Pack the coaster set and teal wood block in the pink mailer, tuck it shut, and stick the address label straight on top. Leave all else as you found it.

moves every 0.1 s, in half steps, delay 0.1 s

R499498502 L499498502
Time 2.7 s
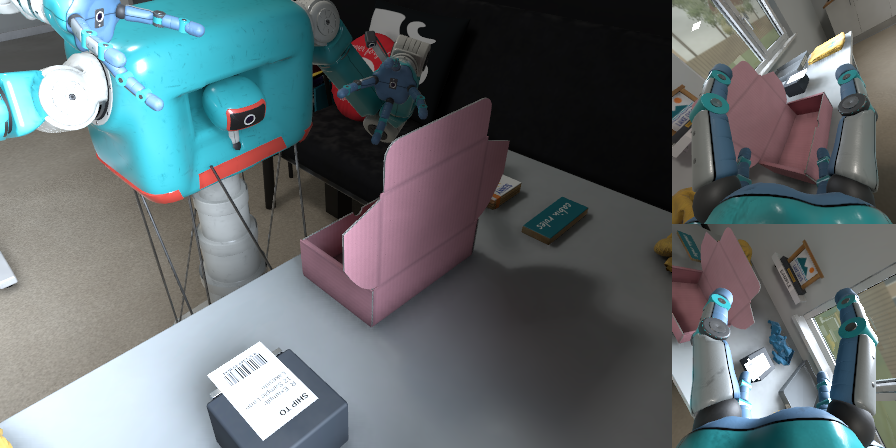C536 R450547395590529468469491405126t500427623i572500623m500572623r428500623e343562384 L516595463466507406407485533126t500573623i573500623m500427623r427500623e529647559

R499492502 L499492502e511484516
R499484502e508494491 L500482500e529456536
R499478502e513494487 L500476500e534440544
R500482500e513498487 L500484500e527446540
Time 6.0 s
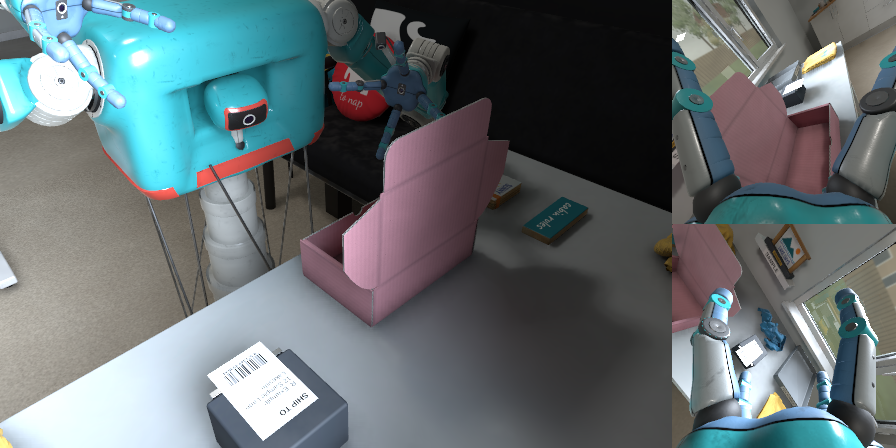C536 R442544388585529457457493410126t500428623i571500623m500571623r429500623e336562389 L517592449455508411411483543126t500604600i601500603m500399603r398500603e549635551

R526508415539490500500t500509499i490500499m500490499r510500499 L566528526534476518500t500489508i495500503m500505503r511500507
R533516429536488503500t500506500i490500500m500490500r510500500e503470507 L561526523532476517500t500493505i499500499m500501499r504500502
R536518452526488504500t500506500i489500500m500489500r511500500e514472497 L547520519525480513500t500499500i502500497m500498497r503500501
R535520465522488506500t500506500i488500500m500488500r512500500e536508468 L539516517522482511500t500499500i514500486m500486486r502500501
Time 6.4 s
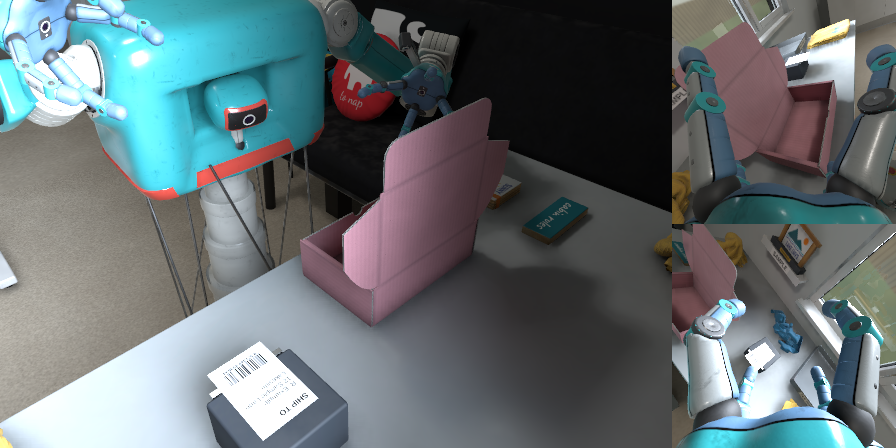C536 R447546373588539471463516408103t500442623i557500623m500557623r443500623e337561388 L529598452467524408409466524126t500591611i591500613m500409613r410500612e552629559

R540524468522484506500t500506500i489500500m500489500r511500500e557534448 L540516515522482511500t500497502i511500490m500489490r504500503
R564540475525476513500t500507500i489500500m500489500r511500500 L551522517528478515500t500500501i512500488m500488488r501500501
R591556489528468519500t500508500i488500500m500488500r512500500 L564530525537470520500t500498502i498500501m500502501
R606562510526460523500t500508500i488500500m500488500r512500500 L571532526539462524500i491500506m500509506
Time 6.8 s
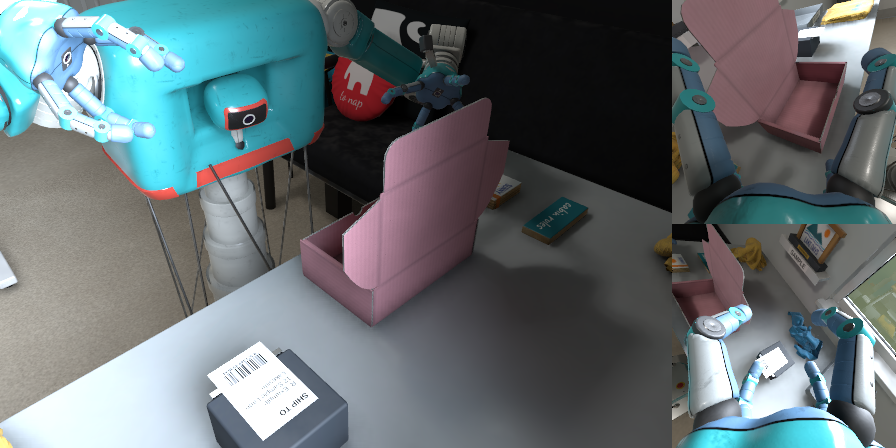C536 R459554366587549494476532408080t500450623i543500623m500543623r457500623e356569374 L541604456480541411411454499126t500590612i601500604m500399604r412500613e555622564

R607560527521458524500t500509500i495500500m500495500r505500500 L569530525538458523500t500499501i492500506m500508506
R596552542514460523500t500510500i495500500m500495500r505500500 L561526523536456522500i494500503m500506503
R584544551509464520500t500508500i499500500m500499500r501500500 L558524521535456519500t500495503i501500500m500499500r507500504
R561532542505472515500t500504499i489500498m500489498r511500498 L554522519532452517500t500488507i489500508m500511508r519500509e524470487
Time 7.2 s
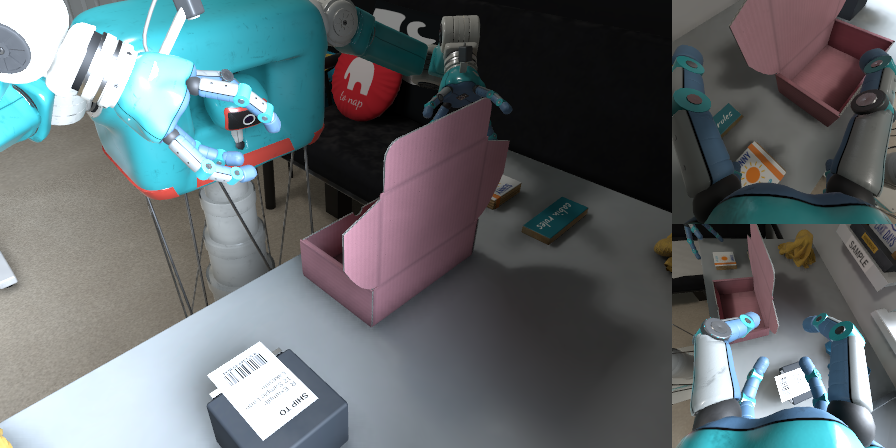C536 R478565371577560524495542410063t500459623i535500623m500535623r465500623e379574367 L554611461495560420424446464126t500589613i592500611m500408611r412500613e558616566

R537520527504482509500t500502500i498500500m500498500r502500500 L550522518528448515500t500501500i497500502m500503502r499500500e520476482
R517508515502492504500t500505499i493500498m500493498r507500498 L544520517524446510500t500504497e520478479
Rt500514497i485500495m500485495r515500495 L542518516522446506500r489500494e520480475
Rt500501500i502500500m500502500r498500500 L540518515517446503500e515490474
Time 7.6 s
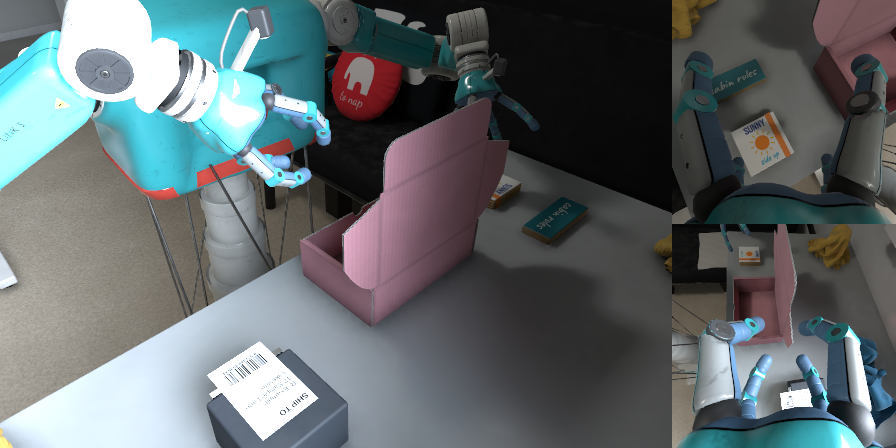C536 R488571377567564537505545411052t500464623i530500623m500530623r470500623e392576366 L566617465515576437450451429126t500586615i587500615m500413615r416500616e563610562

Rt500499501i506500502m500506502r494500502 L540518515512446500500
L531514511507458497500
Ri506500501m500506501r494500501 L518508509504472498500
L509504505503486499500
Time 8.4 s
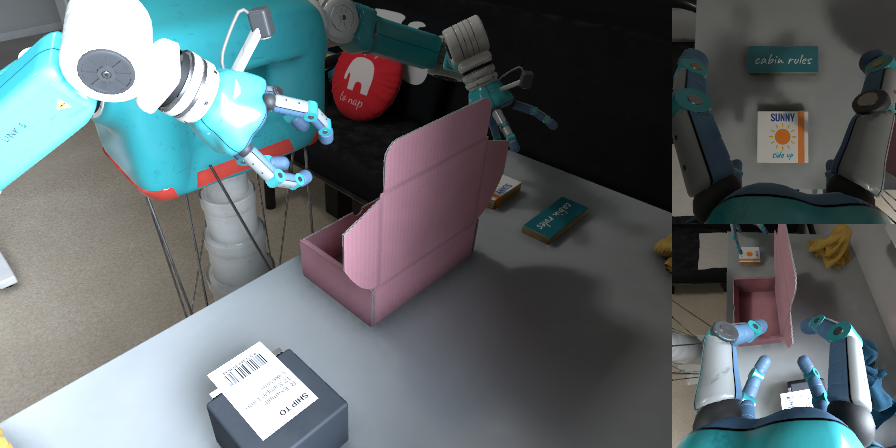C536 R488571377567564537505545411052t500467623i533500623m500533623r467500623e392576366 L577622468538582457486459410126t500588613i589500613m500411613r411500613e566608556

L499498502
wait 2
R499496502 L499496502
R498494503 L498494503
hold
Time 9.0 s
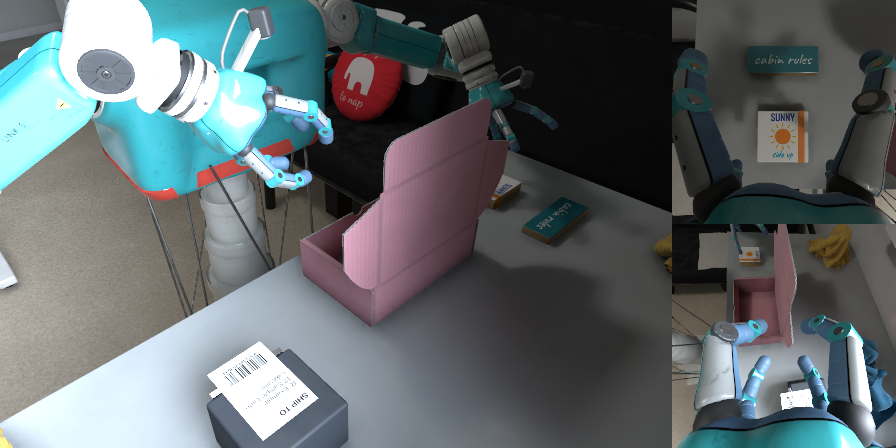C536 R488571377567564537505545411052t500467623i533500623m500533623r467500623e392576366 L577622468538582457486459410126t500588613i589500613m500411613r411500613e566608556

hold
hold
L501508498
L502520497
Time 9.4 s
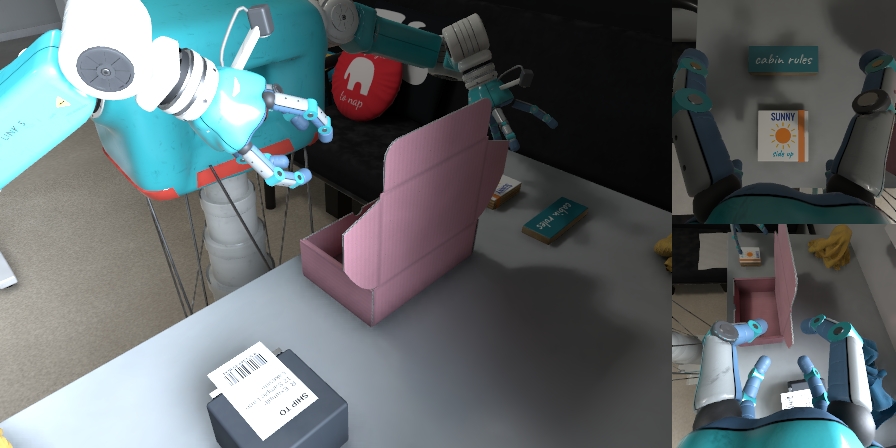C536 R488570378567564537505545411052t500467623i533500623m500533623r467500623e392576366 L577622468538582457486459410126t500588613i589500613m500411613r411500613e566608557

L505536496
L508546495
L508550495
L508548495
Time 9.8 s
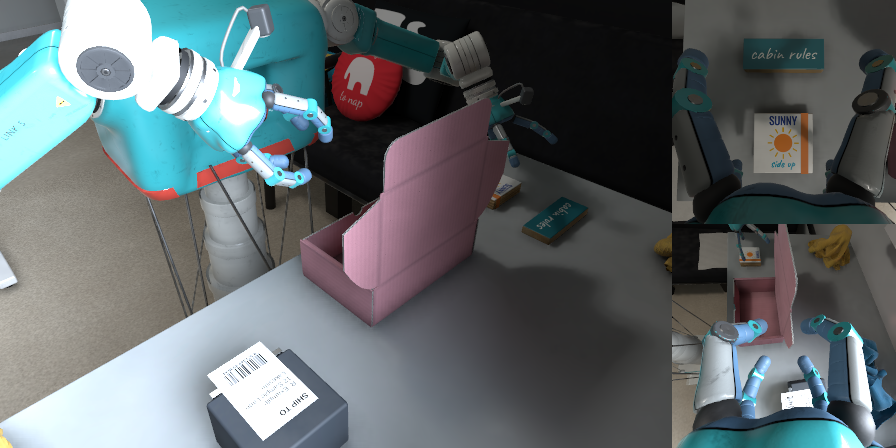C536 R488570378567564537505545411052t500467623i533500623m500533623r467500623e392576366 L578632467538582457486459410126t500588613i589500613m500411613r411500613e563613558

L506538494
L505526496
L502514497
L501508498
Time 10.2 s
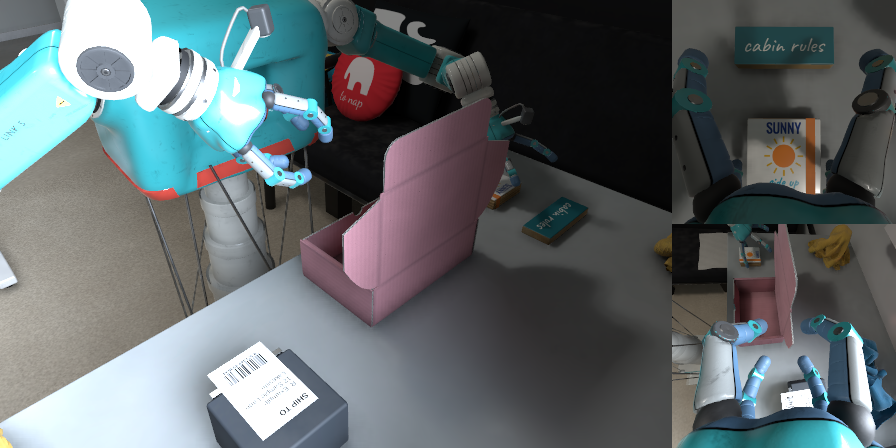C536 R488570378567564537505545411052t500467623i533500623m500533623r467500623e392576366 L580639466538582457486459410126t500588613i589500613m500411613r411500613e562615558

hold
hold
hold
Lt500493505i494500504m500506504r509500506
Lt500490507i491500506m500509506r512500508
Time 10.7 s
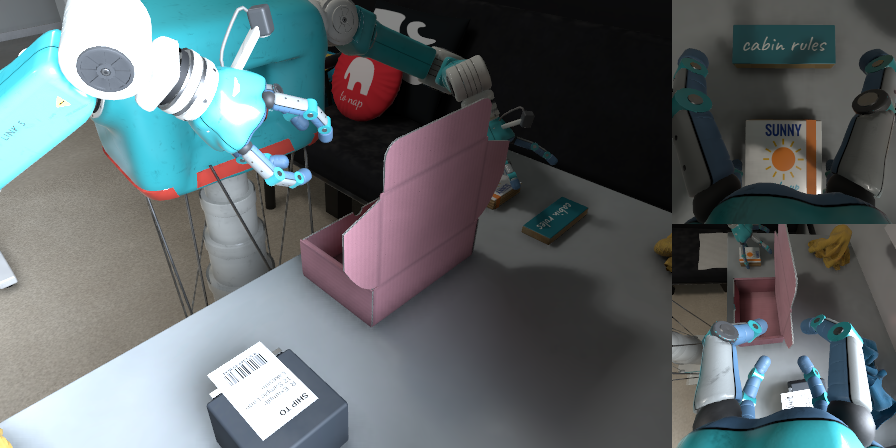C536 R488570378567564537505545411052t500467623i533500623m500533623r467500623e392576366 L580639466538582457486459410126t500588613i589500613m500411613r411500613e562616558

Lt500490508i486500509m500514509r513500509
Lt500490507i487500508m500513508r513500507
Lt500490504i487500505m500513505r504500501
Lt500489503i487500503m500514504r500500499
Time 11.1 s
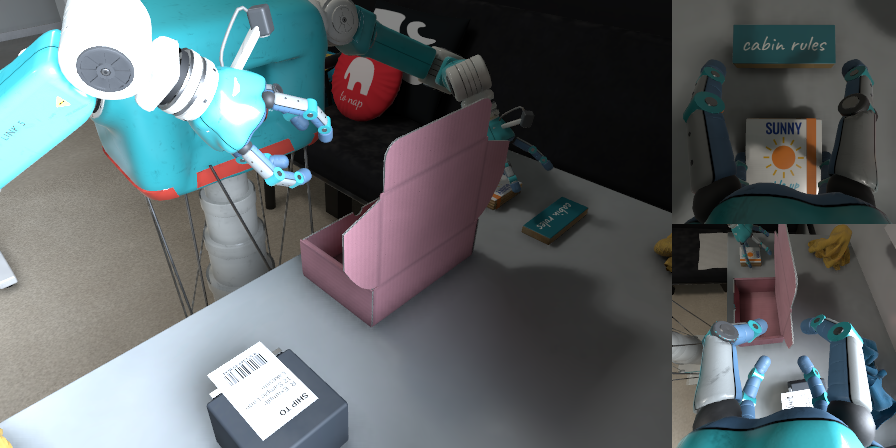C536 R488570378567564537505545411052t500467623i533500623m500533623r467500623e392576366 L580639466538582457486459410126t500576622i576500622m500421620r422500621e562616558

Lt500492501i489500501m500502501
Li495500500m500497499r499500500
Lt500498500i497500500r499500500
Lt500498500m500498499
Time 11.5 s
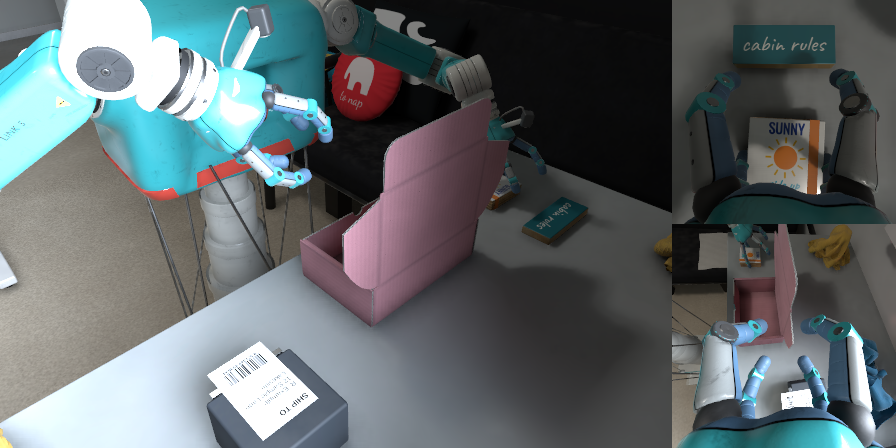C536 R488570378567564537505545411052t500467623i533500623m500533623r467500623e392576366 L580639466538582457486459410126t500566623i564500623m500423621r419500618e562616558

Lt500499500
Lt500498500
Lm500499500
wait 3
Lt500501501i496500501m500506503r506500503
Lt500493502i484500502m500518507r518500507
Lt500483502i470500500m500532508r531500509
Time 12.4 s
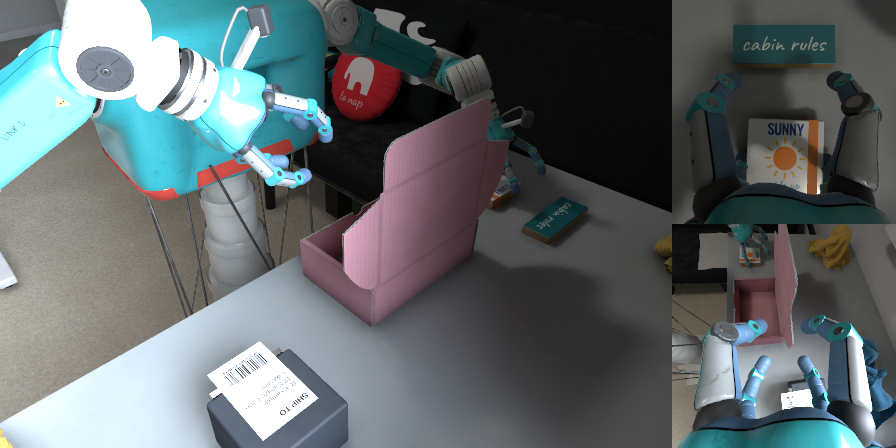C536 R488570378567564537505545411052t500467623i533500623m500533623r467500623e392576366 L580639466538582457486459410126t500564624i562500624m500422620r419500619e562616558

Lt500476501i463500497m500541507r540500508
Lt500481500i471500496m500539505r538500507
Lt500514497i524500498m500507500r511500502
L499494502i534500500m500510500r515500502
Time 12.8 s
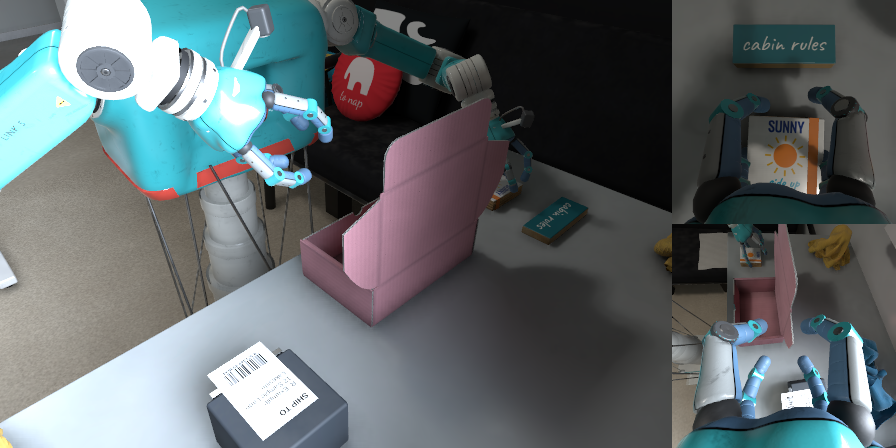C536 R488570378567564537505545411052t500467623i533500623m500533623r467500623e392576366 L580639466538582457486460410099t500541626i527500622m500429623r425500621e562616558

L499486502m500512501r518500503
L497472501499502497500m500515502r520500503
L492458498499508497500m500518503r521500504
L484454495500516500500m500520504r522500504
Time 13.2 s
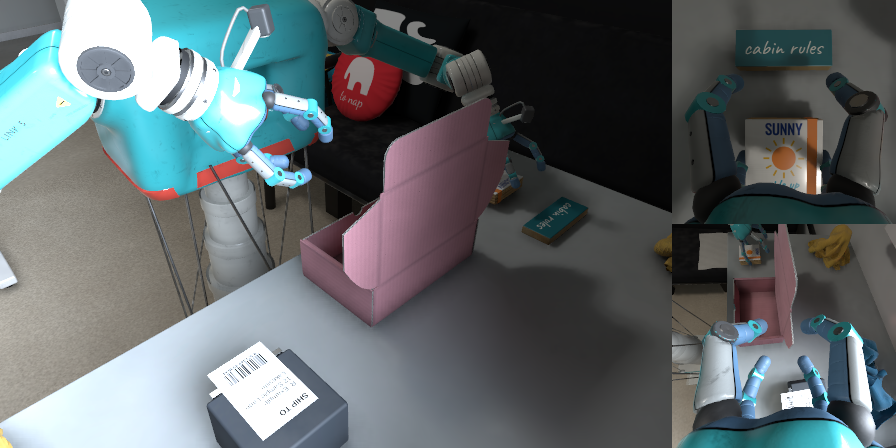C536 R488570378567564537505545411052t500467623i533500623m500533623r467500623e392576366 L579636466538582457485459410124t500563623i562500623m500426619r428500620e562615558

L473458491500528500500m500523505r523500505
L463462487500538500500m500525505r525500505e505486499
L455464485500544500500m500527506r527500505
L452466483499548502500m500529506r528500505
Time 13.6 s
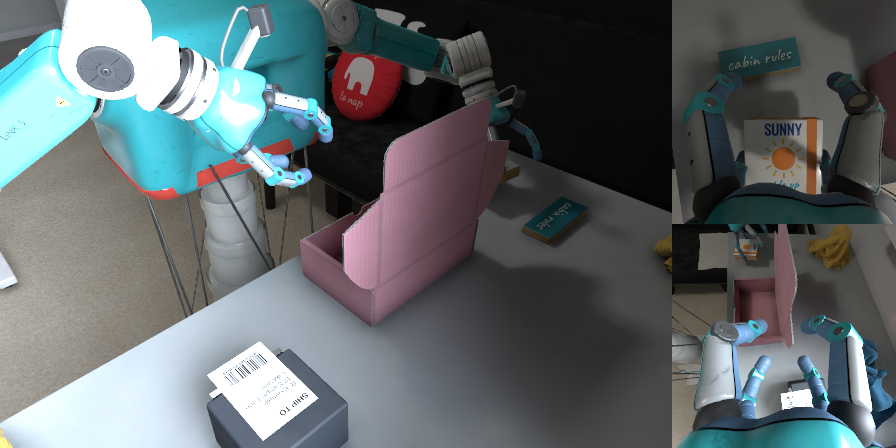C536 R488570378567564537505545411052t500467623i533500623m500533623r467500623e392575366 L573628463527582450465460416124t500564623i563500623m500426619r428500620e564610558

L452466483499548502500m500531506r530500505
L452466483500548500500m500533506r532500505
L452466483500548500500m500534506r534500505
L451468480500548500500m500536505r536500505
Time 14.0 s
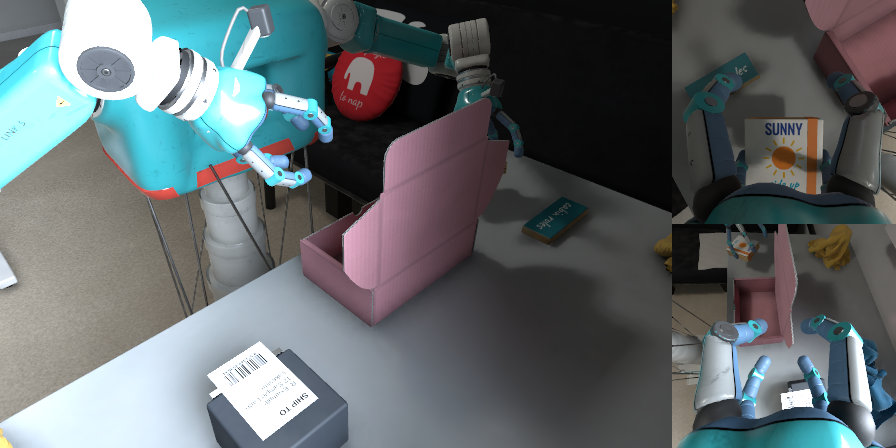C536 R488570378567564537505545411052t500467623i533500623m500533623r467500623e392575366 L562621459508582443438460433123t500564623i563500623m500427620r428500620e566607556

L451470477500548500500m500538505r538500505
L444476469500546500500m500540504r539500504
L439482454500542500500m500542504r541500504
L432488438500538500500m500543504r543500503
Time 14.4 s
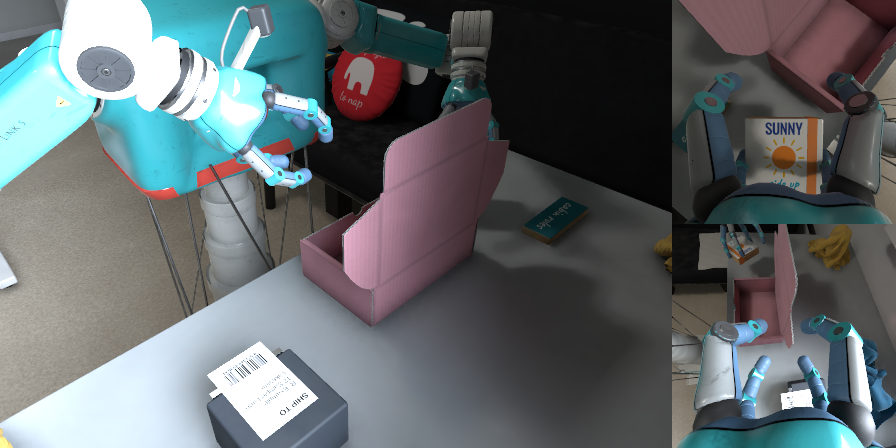C536 R488570378567564537505545411052t500467623i533500623m500533623r467500623e392575366 L550616454488582444419460458123t500564623i563500623m500428620r428500620e569605549

L427492428500536500500m500545503r544500503e502514396
L423496423502534501500m500547503r546500503
L422498420500532500500m500548502r548500502
L425498420500532500500r549500502
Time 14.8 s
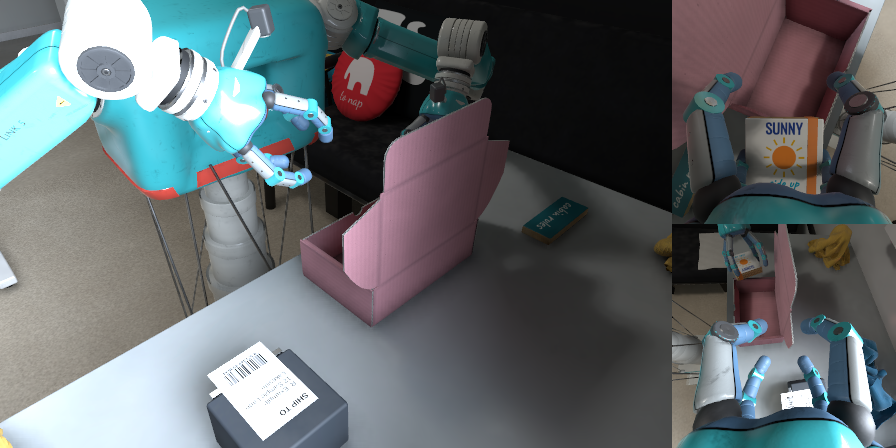C536 R488570378567564537505545411052t500467623i533500623m500533623r467500623e392575366 L534616438474582449411460481122t500564623i563500623m500428620r428500620e569607528

L424496421500534500500m500549502
L425496422500534500500r550500501
L426496425499530502500
L438498440499524502500m500550501e465498423
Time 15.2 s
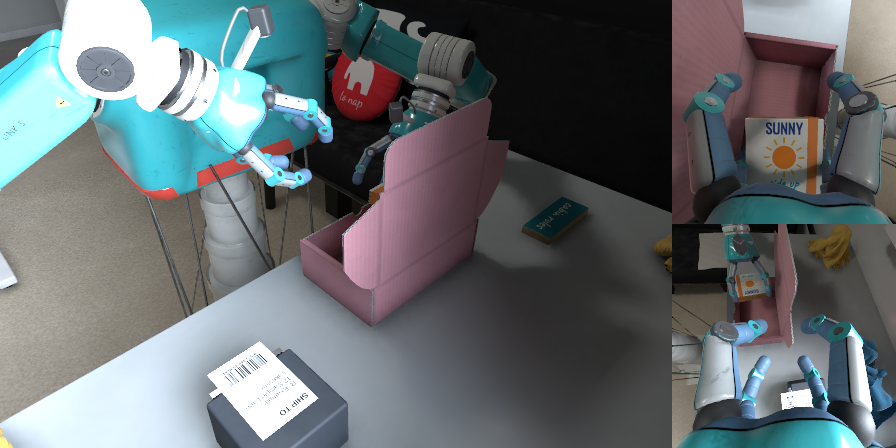C536 R488570377567564537505545411052t500467623i533500623m500533623r467500623e392575366 L518616421462582457409460503122t500564623i563500623m500428620r428500620e564606505

L459498459500518500500
L478496478498510499500
L489494491498504499500
hold
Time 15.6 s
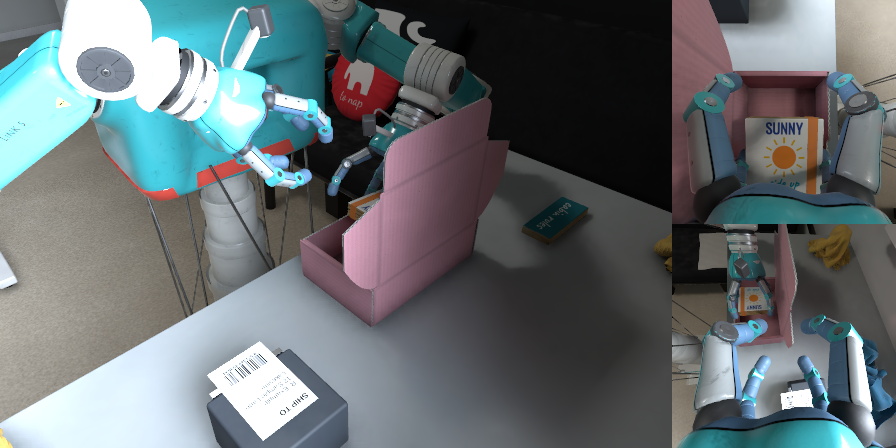C536 R488570377567564537505545411052t500467623i533500623m500533623r467500623e392575366 L510616413457582461410460514122t500564623i563500623m500428620r428500620e558605493

L497496501
L499496502500500500500
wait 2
L500508500
L504524498
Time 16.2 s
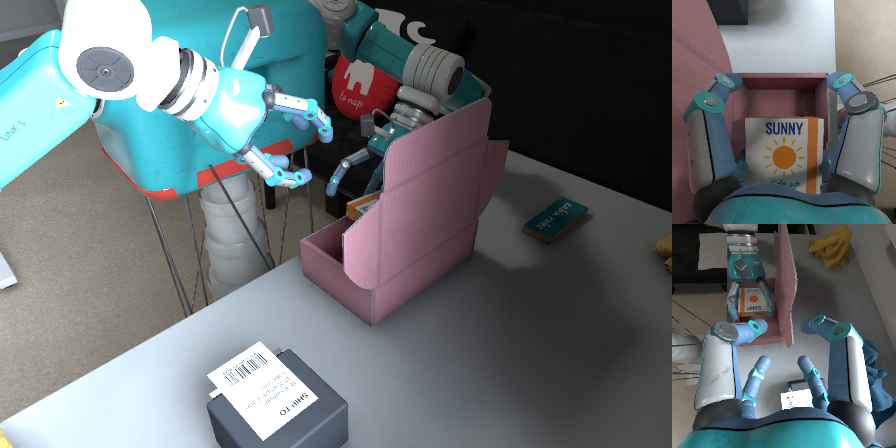C536 R488570378567564537505545411052t500467623i533500623m500533623r467500623e392575366 L510616413457582461410459514122t500564623i563500623m500428620r428500620e558605493

L504544498
L504558498
L500564500
L500562500
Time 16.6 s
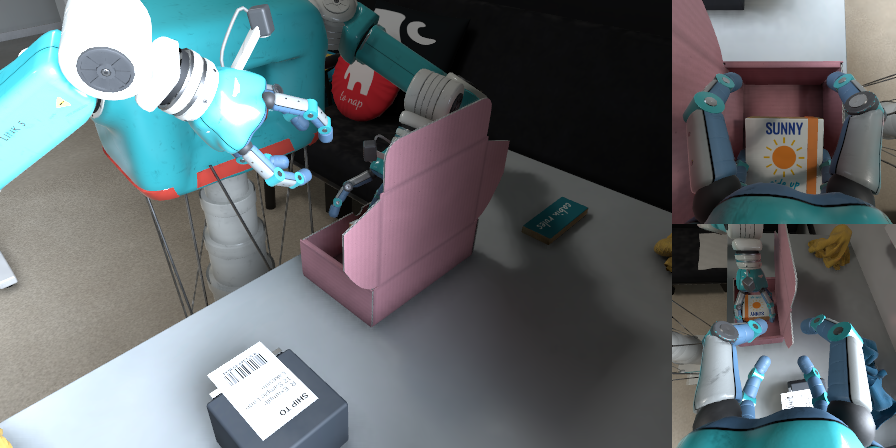C536 R488570378567564537505545411052t500467623i533500623m500533623r467500623e392575366 L510627412457582461410459514122t500564623i563500623m500428620r428500620e557610495

L499552502
L499538502
L499522502
L499512502
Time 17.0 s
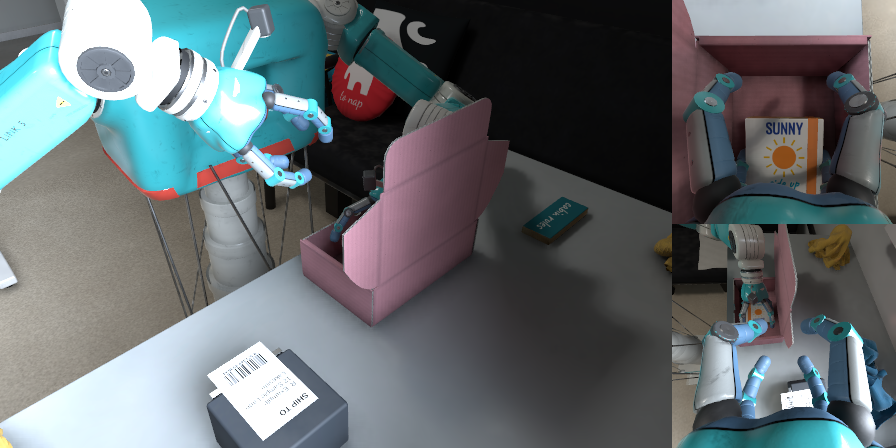C536 R488570378567564537505545411052t500467623i533500623m500533623r467500623e392575366 L510638412457582462410459514122t500564623i563500623m500428620r428500620e556615498

hold
hold
hold
L501498503t500509500i511500500m500540508r541500508
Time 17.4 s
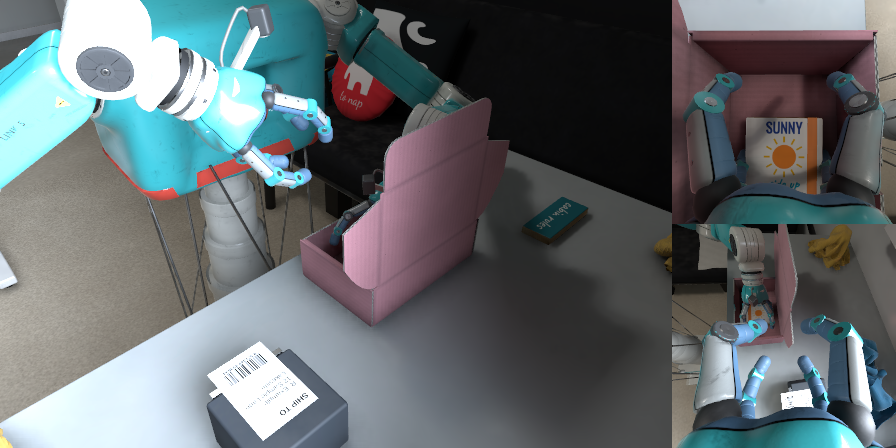C536 R488570378567564537505545411052t500467623i533500623m500533623r467500623e392575366 L510638412457582462410460514122t500564623i563500623m500428620r428500620e555616498

L501496503t500518495i519500495m500529508r529500508
Lt500519493i521500492m500521507r522500507
Lt500514493m500520506r520500506
Lt500508495m500517505r517500505
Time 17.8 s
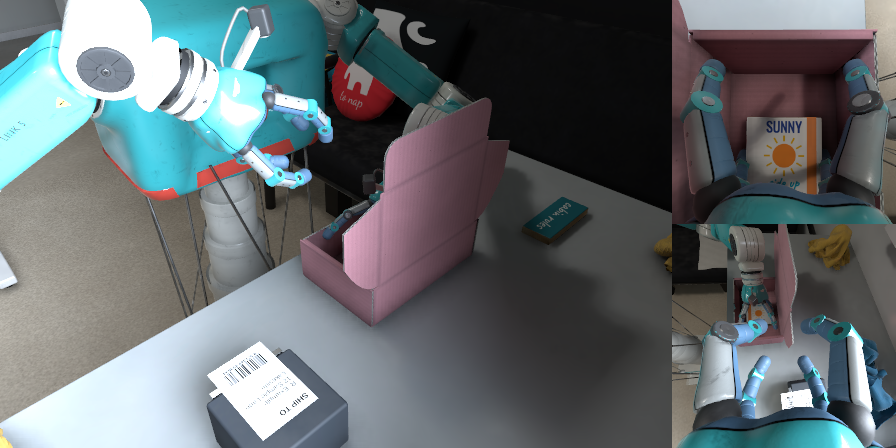C536 R488570378567564537505545411052t500467623i533500623m500533623r467500623e392576366 L510638412457582462410460514126t500581618i580500619m500426621r426500622e555616498

Lm500515505r515500505
Lt500501499m500512504r512500504
Lm500510503r510500503
Lm500508502r508500502
Lm500505501r505500501
Lm500503501r503500501
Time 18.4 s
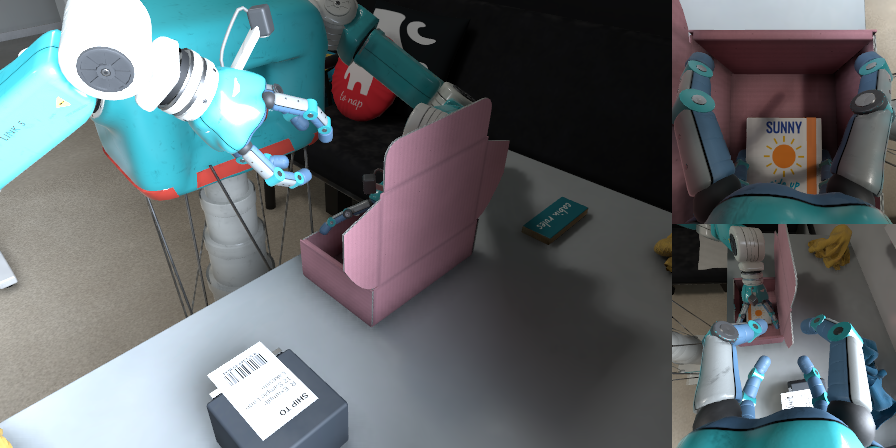C536 R488570378567564537505545411052t500467623i533500623m500533623r467500623e392575366 L510638412457582462410459514126t500586615i585500615m500425621r425500621e555616498

Lm500501500r501500500
Lm500499500r499500500
Lm500497499r497500499
Lm500496498r496500498
Lm500495498r495500498
L499496502m500495497r494500497
L499490502m500494497r494500497
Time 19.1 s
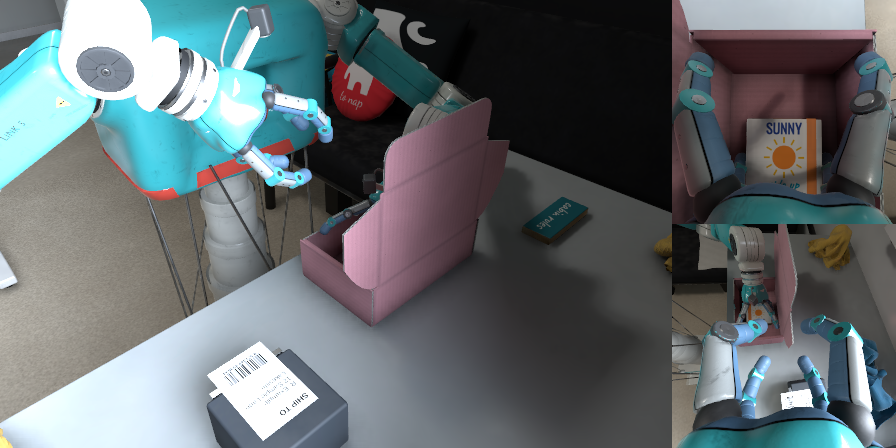C536 R488570378567564537505545411052t500467623i533500623m500533623r467500623e392575366 L510638412457582462410460514126t500586615i585500615m500419618r420500618e555616498

L499480502r496500497
L502466504m500497498r497500498e501490494
L505452508
L505434515
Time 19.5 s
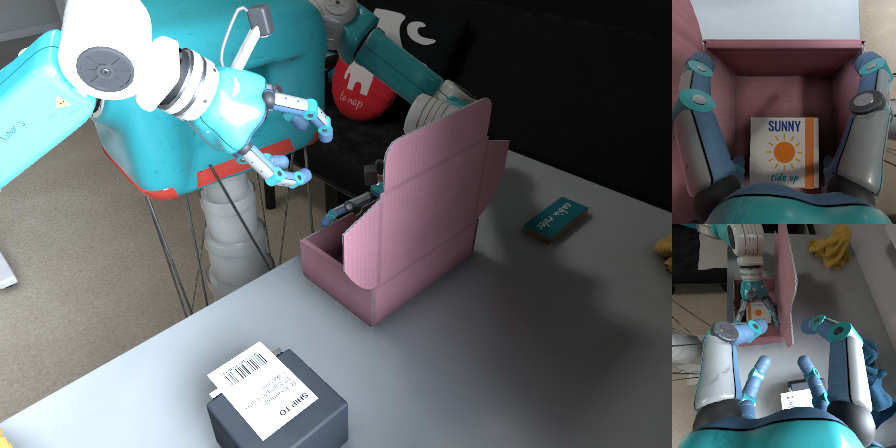C536 R488570378567564537505545411052t500467623i533500623m500533623r467500623e392575366 L511633413457582461410460514126t500586615i585500615m500415615r415500615e556615498

L513424522
L523428532
L533438546
L547458561
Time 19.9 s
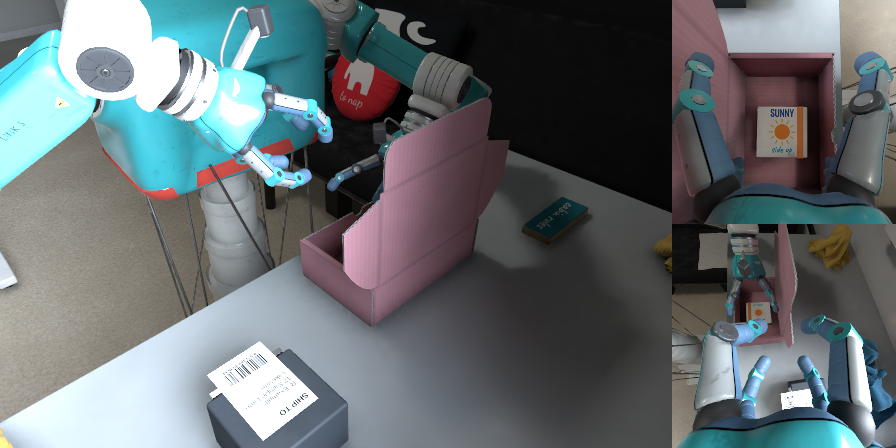C536 R488570377567564537505545411052t500467623i533500623m500533623r467500623e392575366 L515619418457582461410460514126t500586615i586500615m500414615r414500615e560608498

L557476572501502498500
L562486579e526500577
L563490582e521502581
L565490581503500499500
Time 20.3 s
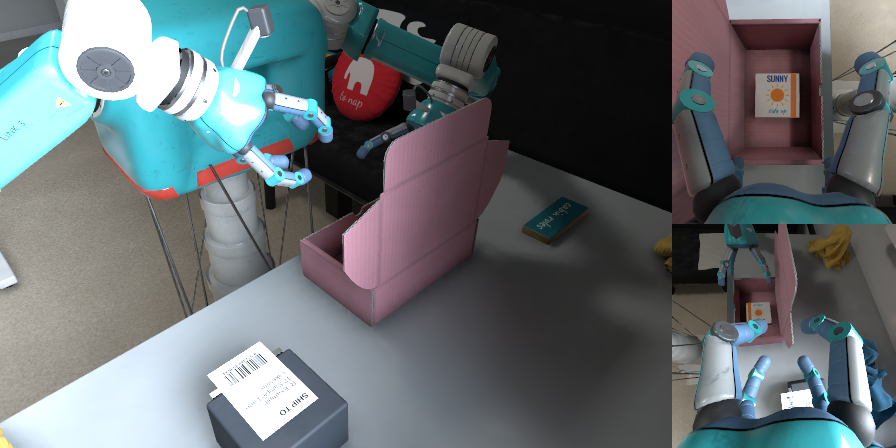C536 R488570378567564537505546411052t500467623i533500623m500533623r467500623e392575366 L529614435458582462409460515126t500586615i586500615m500414615r414500615e568606516

L567490582
L565490581501500498500
L564490583
L563490582501500498500
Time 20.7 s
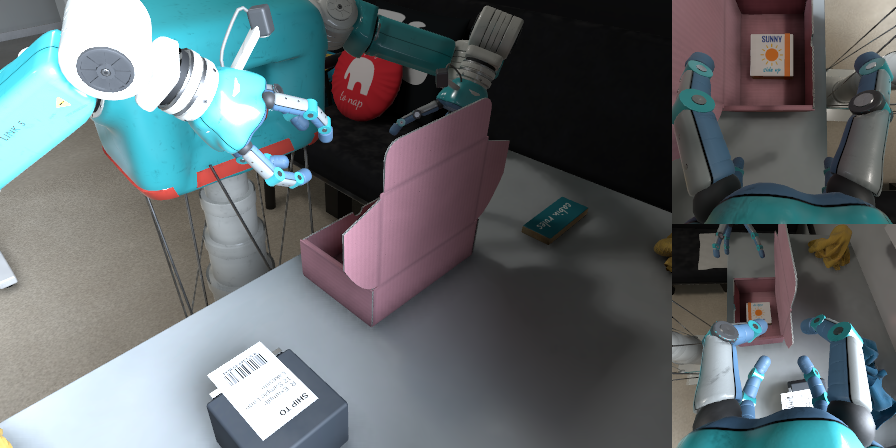C536 R488570378567564537505545411052t500467623i533500623m500533623r467500623e392575366 L542613450459583463409461514126t500586615i586500615m500414615r414500615e570604531

L565490579
L566492568503500499500
L570498551
L574508517
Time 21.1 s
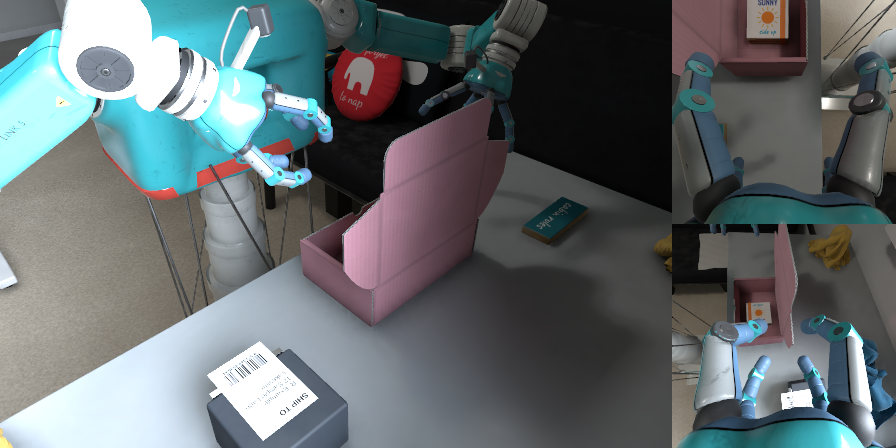C536 R488570378567564537505545411052t500467623i533500623m500533623r467500623e392575366 L557611465459584463409461513126t500586615i586500615m500414615r414500615e571600548

L580518487501500498500
L582524465
L583526455
L584528450501500498500
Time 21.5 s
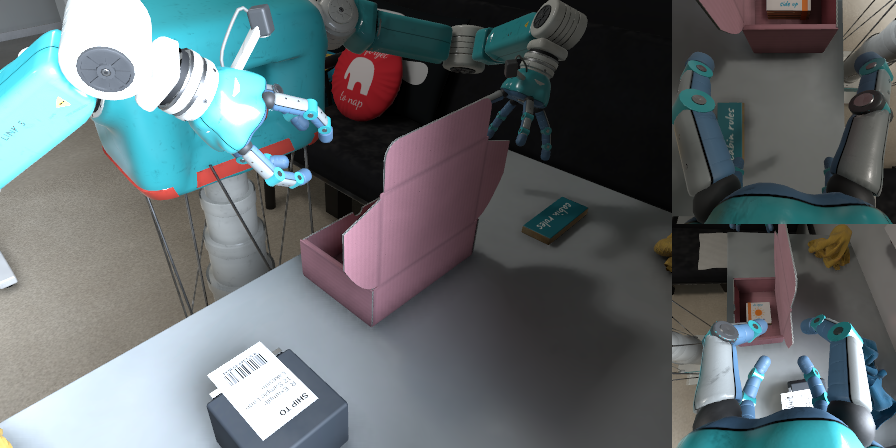C536 R488570378567564537505545411052t500467623i533500623m500533623r467500623e392575366 L575616461459584464409462513126t500586615i586500615m500414615r414500615e571599544

L583528452
L580526452
L573524456
L554518469
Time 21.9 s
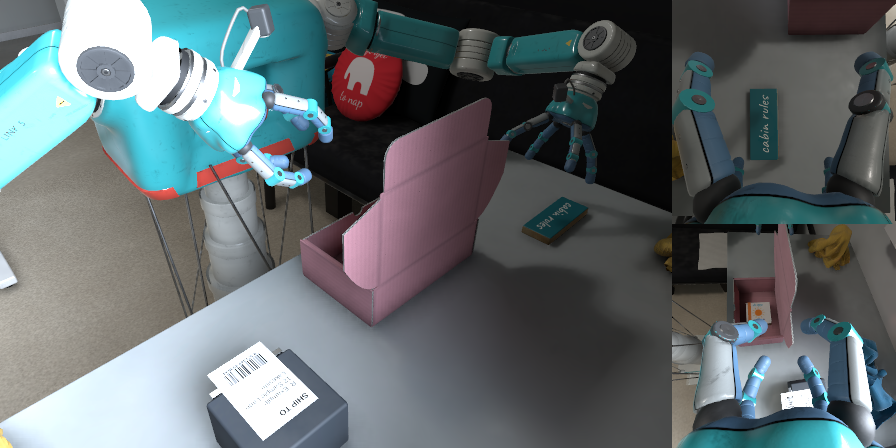C536 R488570378567564536505545411052t500467623i533500623m500533623r467500623e392575366 L594623449460584465409462513126t500586615i586500615m500414615r414500615e572596524

L532510482
L517504491
L509500496
hold
